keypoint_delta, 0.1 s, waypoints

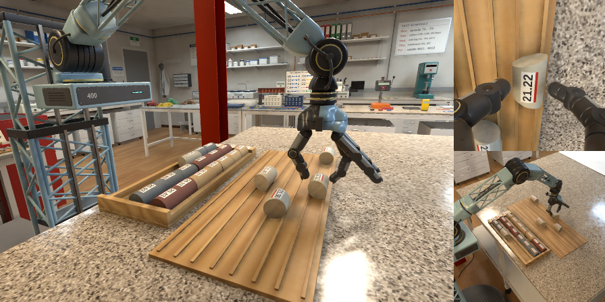R 231 234 607, 2 100 -1, 90 -2 -43, 47, tips 0 -36 175, 30 124 157, 0 34 178, -30 124 157. Base. Camera 301, -1 27 96, 100 3 0

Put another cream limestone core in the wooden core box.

R500513500496501502504500498t500501500i500499500m500500500r500500500 B500500500
